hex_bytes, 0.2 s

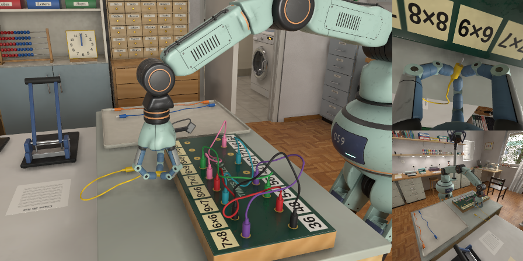R -92 407 720, -1 100 0, 0 0 -100, 15, tips 0 -17 132, 12 8 132, -12 8 132. Base. Camera 436, 0 37 93, 100 0 0

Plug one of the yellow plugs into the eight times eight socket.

8417F381D800800800FFF8008177F97E57E37EB80D7F37F2800800800
